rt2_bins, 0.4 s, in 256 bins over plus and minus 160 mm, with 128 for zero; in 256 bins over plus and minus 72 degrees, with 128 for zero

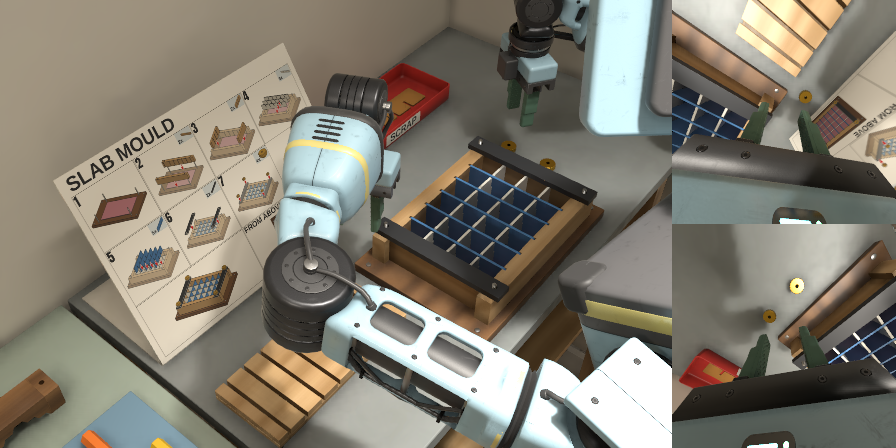R 577 -247 113, -1 0 -100, -90 43 1, 42. L 568 126 112, -1 0 -100, 87 50 -1, 42. Base. Camera -92 717 971, 55 -46 -70, -66 -75 -2

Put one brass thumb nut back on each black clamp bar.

0 143 117 122 128 128 157 158 151 141 127 128 128 183 158 128 128 128
